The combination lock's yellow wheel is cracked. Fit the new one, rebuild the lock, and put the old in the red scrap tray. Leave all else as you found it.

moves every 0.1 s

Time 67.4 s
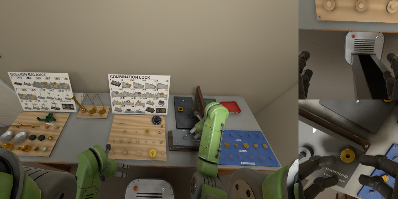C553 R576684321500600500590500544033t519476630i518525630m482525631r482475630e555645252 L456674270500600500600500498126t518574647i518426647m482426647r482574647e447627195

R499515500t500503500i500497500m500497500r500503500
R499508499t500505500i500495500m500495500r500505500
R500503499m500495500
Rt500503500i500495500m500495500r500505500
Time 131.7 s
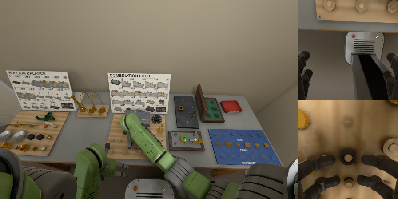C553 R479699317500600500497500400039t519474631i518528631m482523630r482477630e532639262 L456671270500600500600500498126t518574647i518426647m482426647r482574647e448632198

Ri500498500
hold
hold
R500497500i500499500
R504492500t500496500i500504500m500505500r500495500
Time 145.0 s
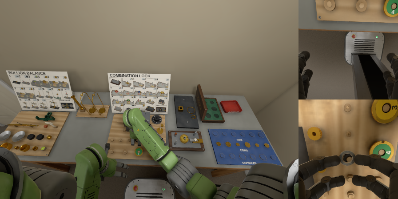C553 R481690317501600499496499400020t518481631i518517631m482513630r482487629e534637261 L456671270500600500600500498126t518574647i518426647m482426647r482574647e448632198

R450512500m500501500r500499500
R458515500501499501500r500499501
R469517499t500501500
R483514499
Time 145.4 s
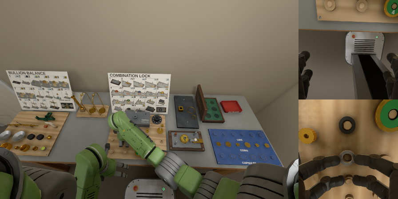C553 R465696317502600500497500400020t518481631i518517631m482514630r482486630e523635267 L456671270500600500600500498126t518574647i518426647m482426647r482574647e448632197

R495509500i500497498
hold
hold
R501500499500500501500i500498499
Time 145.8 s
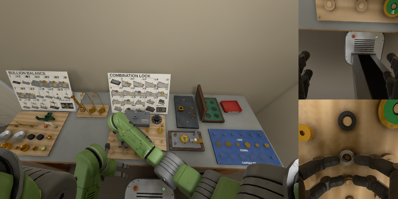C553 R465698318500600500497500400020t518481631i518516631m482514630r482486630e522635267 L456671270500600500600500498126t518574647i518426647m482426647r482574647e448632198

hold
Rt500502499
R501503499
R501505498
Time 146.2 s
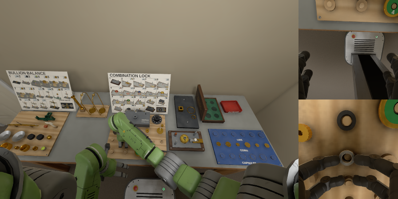C553 R465699317500600500497500400020t518481631i518516631m482514630r482486630e523636267 L456671270500600500600500498126t518574647i518426647m482426647r482574647e448632198

R501504498t500501500i500499500
R501502499t500499500i500501500
Rt500498500m500502500r500498500
Rt500497500i500502500m500503500r500497500
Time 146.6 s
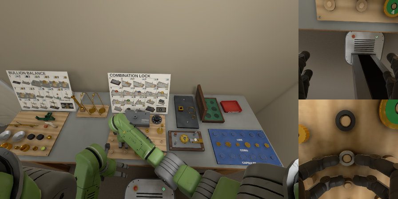C553 R465700317500600500497500400021t518480631i518517631m482515630r482486630e523636267 L456671270500600500600500498126t518574647i518426647m482426647r482574647e448632198

Rt500497500i500503500m500504500r500496500
Rt500495500i500506500m500507500r500493500
Ri500507500m500508501r500492501
Rt500498500
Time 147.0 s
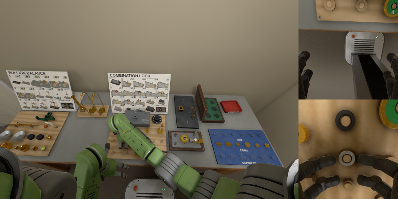C553 R465700317500600500497500400033t518474631i518523631m482523630r482477630e523636266 L456671270500600500600500498126t518574647i518426647m482426647r482574647e448632198

Rt500500499
hold
R500498500r500499500
R500495500
R508489499t500496500i500504500m500505500r500495500
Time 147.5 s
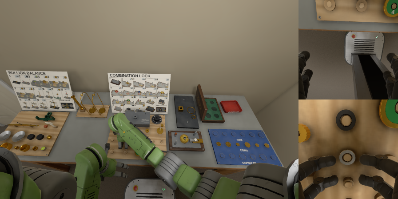C553 R465699317500600500497500400035t518475630i518525631m482524631r482475631e523636267 L456671270500600500600500498126t518574647i518426647m482426647r482574647e448632198

R521482499t500494500i500506500m500507500r500493500
R534480499
R546482500
R553486499
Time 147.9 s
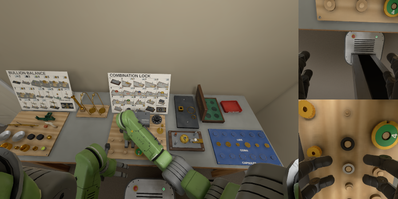C553 R478691317499600500497500400046t518469630i518531631m482531631r482469631e532637262 L456671270500600500600500498126t518574647i518426647m482426647r482574647e448632198

R554487499
R554487500
R554487500
R554488500
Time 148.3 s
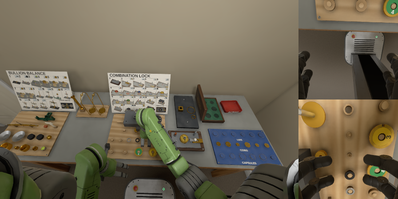C553 R500685317499600500497500400047t518468630i518531631m482531631r482468631e543638254 L456671270500600500600500498126t518574647i518426647m482426647r482574647e448632198

R554489500
R555489500
R555490500
R555491500
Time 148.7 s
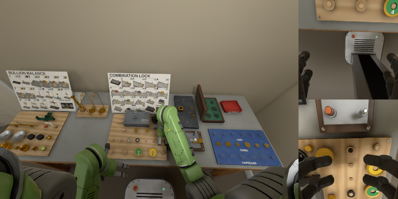C553 R523681317499600500497500400047t518468630i518531631m482531631r482468631e550636247 L456671270500600500600500498126t518574647i518426647m482426647r482574647e448632198

R555493500
R554495499
R553497499
R546498500
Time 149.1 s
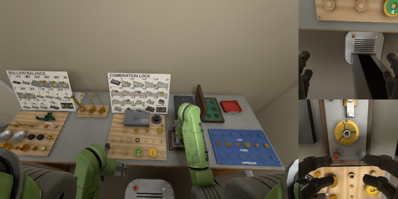C553 R546678317499600500497500400047t518468630i518531631m482531631r482468631e552634243 L456671270500600500600500498126t518574647i518426647m482426647r482574647e448632198

R535498500
R522499499
hold
R502500500
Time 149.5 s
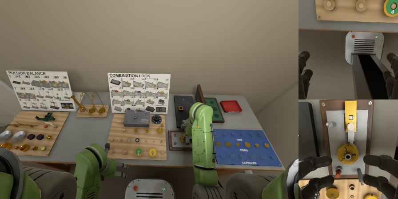C553 R556678317499600500497500400047t518468630i518531631m482531631r482468631e552633243 L456671270500600500600500498126t518574647i518426647m482426647r482574647e447632198

hold
hold
R500512500
R500523500
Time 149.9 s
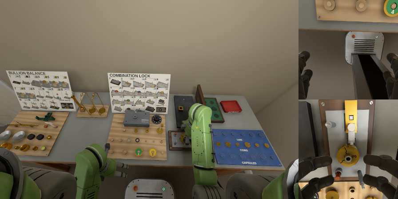C553 R557681317500600500497500400047t518468630i518531631m482531631r482468631e552634243 L456671270500600500600500498126t518574647i518426647m482426647r482574647e448632198

R500527500
R500525500
R500521500
R500515499t500502500i500497500m500497500r500502500
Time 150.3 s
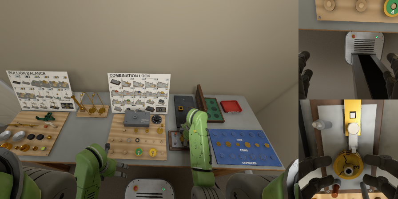C553 R556691317500600499497499400047t518469630i518531631m482531631r482468631e552638242 L456671270500600500600500498126t518574647i518426647m482426647r482574647e448632198

R500508499t500507501i500495500m500495500r500504500
R500503499t500509501i500495500m500495500
Rt500505500i500495500m500495500r500505500
R500500500t500498500i500498500m500500499r500505500
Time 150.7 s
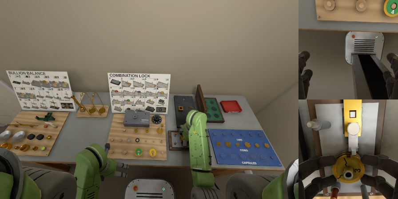C553 R557693317500600500497500400036t518475631i518526631m482527631r482473631e552639241 L456671270500600500600500498126t518574647i518426647m482426647r482574647e448632198

Rt500498499i500499499m500499499r500503499
Rt500501498i500496498m500496498r500503498
Rt500504498i500493497m500492498r500506497
hold
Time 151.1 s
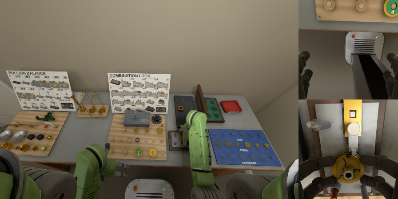C553 R557693317500600500497500400035t518474630i518525630m482526630r482474630e552639241 L456671270500600500600500498126t518574647i518426647m482426647r482574647e448632198

R500498500m500494498
R500489500
R498479499
R491472495
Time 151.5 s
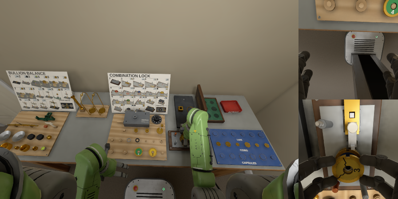C553 R556687317500600500497500400035t518474630i518525630m482526630r482474630e552637241 L456671270500600500600500498126t518574647i518426647m482426647r482574647e447632198

R482471489i500494498m500494498r500506498
R469478482t500503499i500493498m500493498r500507498
R458489477t500504498i500492497m500492497r500508497
R454501475m500493497e506498483 Le500501500
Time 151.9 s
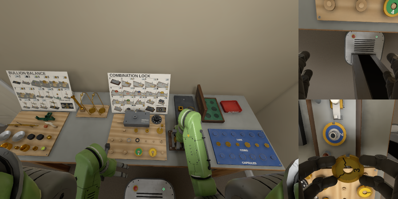C553 R544679310500600501497501400034t518474630i518524630m482525630r482474630e552635236 L456671270500600500600500498126t518574647i518426647m482426647r482574647e448632198

R455511475
R460523477
R466532481
R475536486
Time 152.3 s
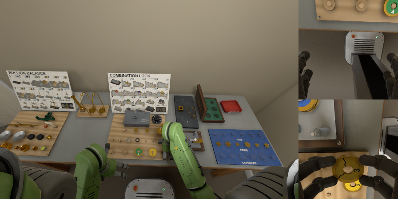C553 R525690300501600500497500400034t518474630i518524630m482525630r482474630e556638231 L456671270500600500600500498126t518574647i518426647m482426647r482574647e448632198

R484533491
R491524496
R497513498
hold
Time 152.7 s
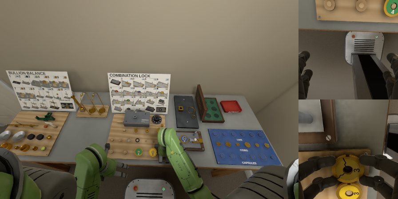C553 R522698298500600500497500400034t518474630i518524630m482525630r482474630e557641230 L456671270500600500600500498126t518574647i518426647m482426647r482574647e448632198

Rt500503499i500495498m500494498r500507498
R500500500t500502499i500496499m500496498r500505498
hold
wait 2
R501503500
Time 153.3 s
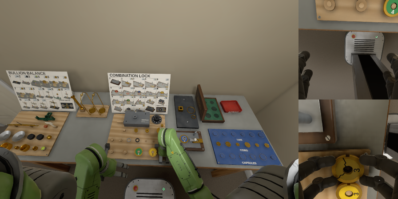C553 R522698298500600500497500400034t518474630i518524630m482525630r482474630e557641230 L456671270500600500600500498126t518574647i518426647m482426647r482574647e448632198

R501506499i500497499m500496499r500504499
R501505499t500501500i500499500m500499500r500501500
R500502500t500499500i500501500m500501500r500499500
R500501500t500498500i500501500m500501500r500499500
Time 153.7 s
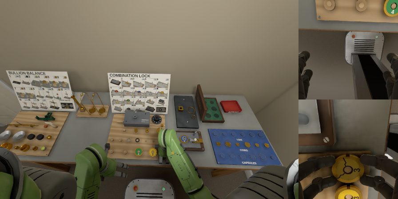C553 R522700298500600500497500400037t518473630i518526630m482526630r482473630e558641230 L456671270500600500600500498126t518574647i518426647m482426647r482574647e448632198

R500501500t500498500i500502500m500502500r500498500
Rt500497500i500502500m500503500r500497500
Rt500497500i500503500m500503500r500497500
hold
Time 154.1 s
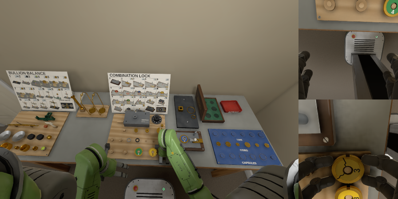C553 R522700298500600500497500400043t518470630i518528631m482529630r482470630e558641230 L456671270500600500600500498126t518574647i518426647m482426647r482574647e448632198

R500499500i500503500
R500494500
R499489500t500499500i500502500m500502500r500499500
R491484500
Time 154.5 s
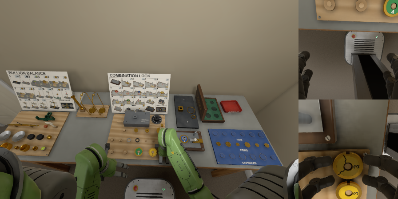C553 R522697298500600500497500400046t518469630i518531631m482531630r482469630e558641230 L456671270500600500600500498126t518574647i518426647m482426647r482574647e448632198

R482481501
R473484501
R470490501
R475493502
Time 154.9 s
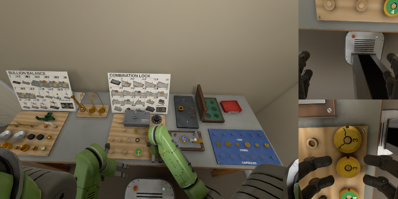C553 R512692299500600500497500400047t518469630i518531631m482531630r482469630e555640236 L456671270500600500600500498126t518574647i518426647m482426647r482574647e448632198

R483496501
R491498500
hold
hold
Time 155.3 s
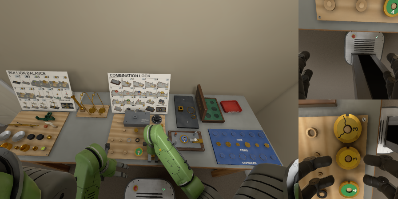C553 R507690299500600500497500400047t518469630i518531631m482531630r482469630e554640239 L456671270500600500600500498126t518574647i518426647m482426647r482574647e448632198

hold
R501502500500501500500
R501506500
R500515500500501500500
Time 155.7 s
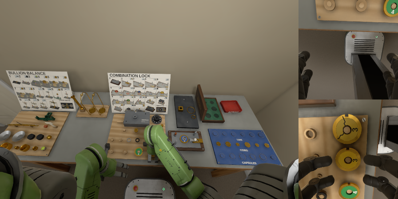C553 R507692299500600500496500400047t518469630i518531631m482532630r482469630e554640239 L456671270500600500600500498126t518574647i518426647m482426647r482574647e448632198

R500521500
R500520500
R500515500t500502500i500497500m500498500r500502500
R501509499t500504500i500495500m500495500r500504500
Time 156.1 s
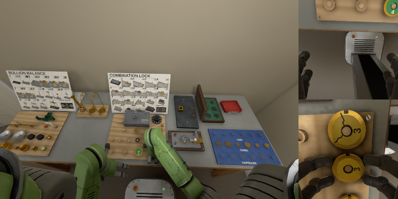C553 R507700299500600500496500400044t518470630i518530631m482531630r482470630e554642238 L456671270500600500600500498126t518574647i518426647m482426647r482574647e448632198

R501504500t500506500i500495500r500505500
Rt500505500i500495500m500495500r500504500
R500500500t500501500i500499500m500499500r500500501
Ri500497499m500497499r500502499
Rt500502499i500494498m500494498r500506498
Rt500503498i500492497m500493497r500507497
hold
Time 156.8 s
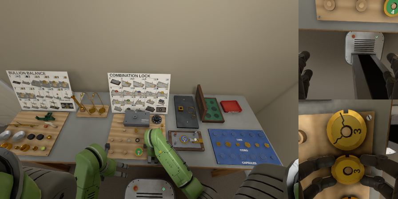C553 R507701299500600500496500400036t518473630i518525630m482526630r482473630e554643238 L456671270500600500600500498126t518574647i518426647m482426647r482574647e448632198

R500499500t500503499m500494498r500507498
R500496500i500494498
R502492500
R510483503t501504499
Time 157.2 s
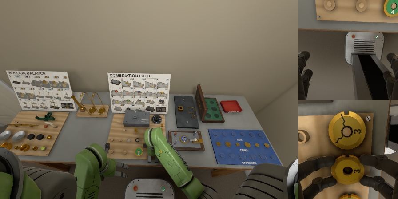C553 R508698299500600500496500400036t518473630i518525630m482525629r482474630e554642238 L456671270500600500600500498126t518574647i518426647m482426647r482574647e448632198

R520475507
R531472512r500508497
R540472515
R544473516
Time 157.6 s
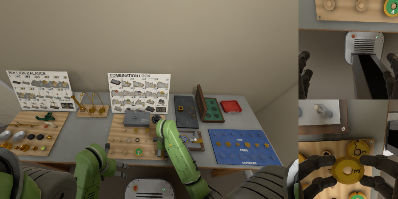C553 R522686304499600500496500400035t519474630i518525630m482525629r482474630e554639236 L456671270500600500600500498126t518574647i518426647m482426647r482574647e448632198

R545475516500499499500i500493497
R547480517
R549486518
R550495519
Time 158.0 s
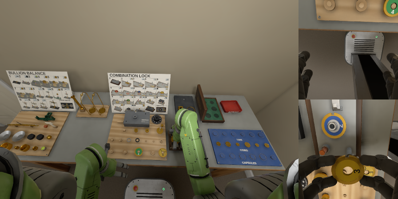C553 R542679312499600500496500400035t519474630i518525630m482525629r482474630e552635237 L456671270500600500600500498126t518574647i518426647m482426647r482574647e448632198

R548504518
R537516514500499499500
R525524509
R512520505
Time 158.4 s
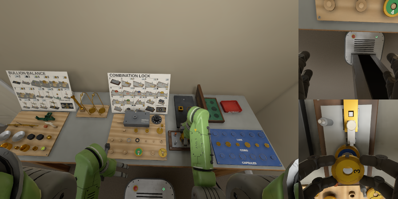C553 R556686317499600499497499400035t519474630i518525630m482525629r482474630e552636242 L456671270500600500600500498126t518574647i518426647m482426647r482574647e447632198

R504511501
R500504500
R500501499
hold
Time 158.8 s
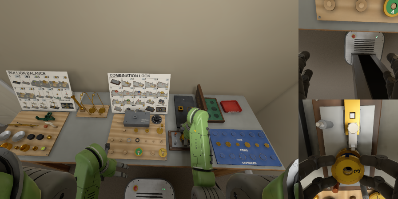C553 R557688317500600500497500400035t519474630i518525630m482525629r482474630e552637242 L456671270500600500600500498126t518574647i518426647m482426647r482574647e448632198

hold
R500501499
R500503499
R500505500
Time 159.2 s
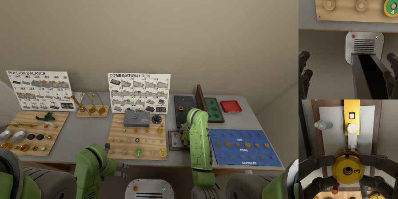C553 R557689317500600500497500400035t519474630i518525630m482525629r482474630e552637241 L456671270500600500600500498126t518574647i518426647m482426647r482574647e448632198

R500506500
R500508499
R500510500t499503498i501494498m501494499r501507498
R500506500i501494498r501507497
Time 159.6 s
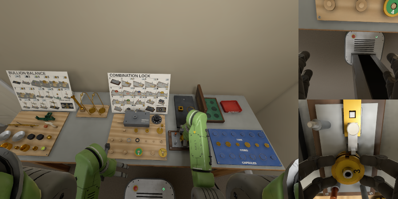C553 R557693317500600500497500400035t518474630i518525630m482525630r482474630e552638241 L456671270500600500600500498126t518574647i518426647m482426647r482574647e448632198

R500502500i501494498m501494498r501508497
Ri501494498m501494498r501508497
hold
Rt500503499i501495498m501495498r501506498
R500500500t500501500i500498500m500498500r500502500
R500501500t500499500i500501500m500501500r500499500
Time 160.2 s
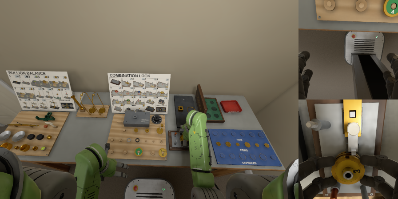C553 R557693317500600500497500400036t518474629i518525630m482526630r482474630e552639241 L456671270500600500600500498126t518574647i518426647m482426647r482574647e448632198

Rt500499500i500501500m500501500r500499500
Rt500498500i500502500m500502500r500498500
Rt500497500i500502500m500502500r500498500
Ri500502500m500502500r500498500
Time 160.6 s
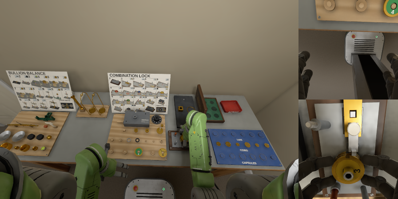C553 R557693317500600500497500400041t518471629i518528630m482528631r482471630e552639241 L456671270500600500600500498126t518574647i518426647m482426647r482574647e448632198

hold
Ri500502500m500501500
R500499499t500500501m500501500
R500493499
R499485500t500505501i500497500m500497500r500503501
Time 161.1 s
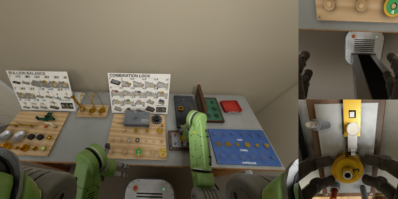C553 R557692317500600500497500400044t518470630i518530630m482530631r482470630e552638241 L456671270500600500600500498126t518574647i518426647m482426647r482574647e448632198

R495475500t501502500i500498500m500498500r500502500
R487469500t501504499i500495498m500494498r500505498
R471474500t500499500i500499500m500499500r500501500
R458483500t500501499i500497499m500497499r500503499
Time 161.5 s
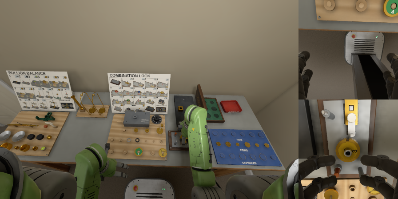C553 R550681317500600501497501400037t519474630i518526629m482526630r482474629e552635242 L456671270500600500600500498126t518574647i518426647m482426647r482574647e447632198

R452493500t500501501i500499501m500500501r500501501
R450499501t500501500i500498500m500498500r500502500
R449504500t500503499i500495499m500494499r500505499
R449506500t500500501i500500501m500500501r500500501
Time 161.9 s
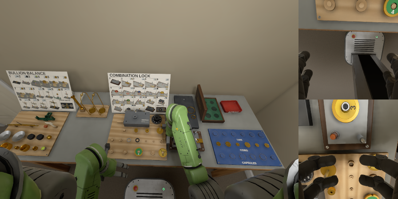C553 R529679317501600500497500400033t519475630i518524630m482524630r482476630e550636246 L456671270500600500600500498126t518574647i518426647m482426647r482574647e448632198

R450507500t500500501m500502501
R450508500r500497501
R450508500
R450508500i500501500
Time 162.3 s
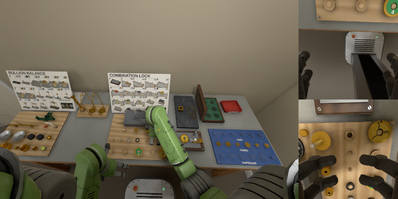C553 R507683317501600500497500400034t519475631i518525631m482525631r482475631e545637253 L456671270500600500600500498126t518574647i518426647m482426647r482574647e448632198

R450508501
R450508500
R450507500
R450507500
